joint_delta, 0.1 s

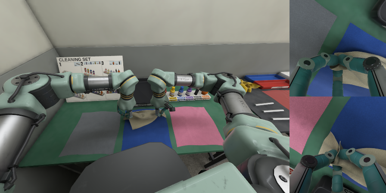R joints 83 44 -83 120 -140 129 132, 417 -218 42, -3 -14 -99, 21 97 -14, 0, tips 0 -7 147, 8 5 146, -7 3 147. L joints 96 5 -99 94 -122 107 13, 459 -23 44, 4 14 -99, 75 -66 -6, 0, tips 0 8 143, 5 -3 142, -8 -5 142. Torso joints 267. Base. Head -17 43. Camera 105 -26 507, 70 -22 -69, -30 -96 0

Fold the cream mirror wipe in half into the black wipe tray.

R512499503496510509494536t500529480i468481473m532482471 L511499503492513507484513t500482488i479512482m522513482 B500500500 E500500
